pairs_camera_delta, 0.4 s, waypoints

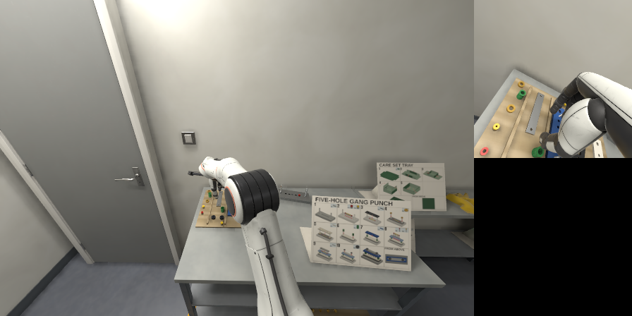R -115 208 965, 1 88 47, 19 -46 87, 27, tips 21 33 176, 22 100 178, 9 62 106, -14 57 94, -30 56 85. Base. Camera 756, 0 -89 -46

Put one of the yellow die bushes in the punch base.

position x=-85 y=+27 z=-2 rotation rx=-0.4 ry=+3.2 rz=+1.9 grip=-1 thumb thumb_x=+0 thumb_y=+1 thumb_z=+0 index index_x=+1 index_y=-1 index_z=+0 middle middle_x=+0 middle_y=+0 middle_z=+0 ring ring_x=+0 ring_y=+0 ring_z=+0 little little_x=+1 little_y=+0 little_z=+0 | base forward=+0 left=+0 turn_left=+0.0
